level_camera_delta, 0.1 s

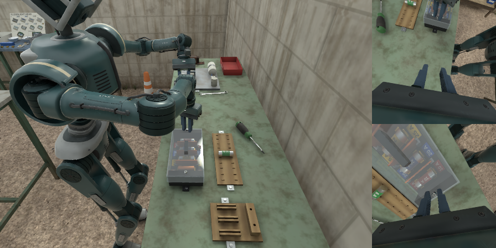R -7 548 691, 0 100 0, -90 0 44, 17. L -19 470 941, -1 82 -57, -100 0 3, 30. Camera 623, -1 61 80, 100 2 0

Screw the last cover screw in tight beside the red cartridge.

R500500500500490500483 L500500500
